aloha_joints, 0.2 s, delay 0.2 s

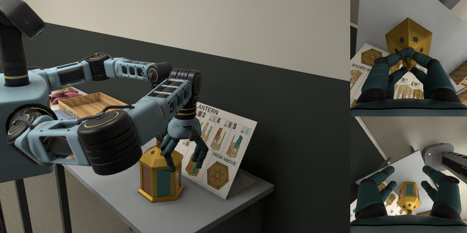R joints 127 66 -113 112 -73 95 54, 427 -292 271, 0 0 -100, -98 18 0, 55, tips 18 -36 131, 19 36 131, -19 36 131, -19 -36 131. L joints 98 12 -89 80 -83 94 -159, 482 -7 229, 0 0 -100, -67 74 0, 0, tips 21 1 128, 19 -8 131, -19 -3 130, -19 6 131. Torso joints 698. Base. Camera 61 -1004 704, 40 84 -35, 90 -43 1
[1.714, 0.212, -1.554, 1.404, -1.447, 1.638, -2.777, 0.00, 0.021, 0.001, 0.128, 0.019, -0.008, 0.131, -0.019, -0.003, 0.130, -0.019, 0.006, 0.131, 2.214, 1.156, -1.976, 1.947, -1.276, 1.655, 0.938, 0.49, 0.018, -0.036, 0.131, 0.019, 0.036, 0.131, -0.019, 0.036, 0.131, -0.019, -0.036, 0.131, 0.698, 0.000, 0.000, 0.000]

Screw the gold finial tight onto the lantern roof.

[1.713, 0.221, -1.550, 1.412, -1.440, 1.639, -2.759, 0.10, 0.019, 0.017, 0.131, 0.019, -0.017, 0.131, -0.019, -0.017, 0.131, -0.019, 0.017, 0.131, 2.216, 1.156, -1.975, 1.950, -1.275, 1.657, 0.941, 0.50, 0.018, -0.036, 0.131, 0.019, 0.037, 0.131, -0.019, 0.036, 0.131, -0.019, -0.036, 0.131, 0.698, 0.000, 0.000, 0.000]
